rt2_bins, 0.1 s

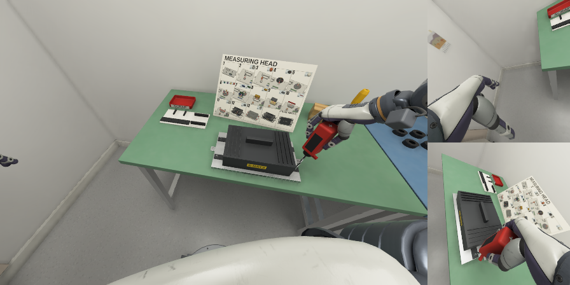R 339 -396 186, -2 2 -100, 93 36 -1, 35, tips 22 20 124, 22 71 125, 6 68 125, -11 43 56, -22 41 51. L 395 455 188, 0 1 -100, -98 -20 0, 96, tips 15 12 123, 23 -106 124, 7 -106 126, -10 -41 66, -22 -39 59. Base. Head -13 49. Camera 126 -18 507, 64 -15 -76, -23 -97 0

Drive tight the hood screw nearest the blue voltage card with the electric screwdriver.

0 128 128 127 128 128 128 201 128 128 128 128 128 128 128 128 128 128 128 128 128 128 128 128 128 128 128 128 128 0 128 128 128 128 128 128 128 128 128 128 128 128 128 128 128 128 128 128 128 128
